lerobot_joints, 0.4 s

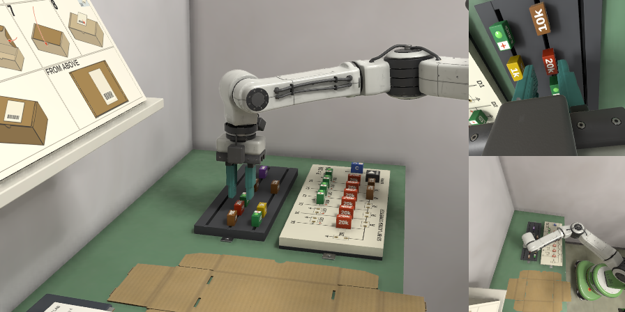R joints 49 86 -95 82 87 -85 -55, 931 -157 44, -1 0 -100, 100 -3 -1, 29. Torso joints 362. Base. Camera 615 1076 530, 25 -92 -30, -97 -26 0
{"j1.pos": 48.6, "j2.pos": 86.5, "j3.pos": -94.8, "j4.pos": 81.9, "j5.pos": 87.5, "j6.pos": -84.9, "j7.pos": -54.9, "grip.pos": 30, "t1.pos": 361.6, "forward.pos": 0.0, "left.pos": 0.0, "turn_left.pos": 0.0}

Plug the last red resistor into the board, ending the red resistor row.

{"j1.pos": 48.1, "j2.pos": 86.2, "j3.pos": -95.0, "j4.pos": 80.8, "j5.pos": 86.9, "j6.pos": -84.5, "j7.pos": -57.1, "grip.pos": 30, "t1.pos": 361.6, "forward.pos": 0.0, "left.pos": 0.0, "turn_left.pos": 0.0}
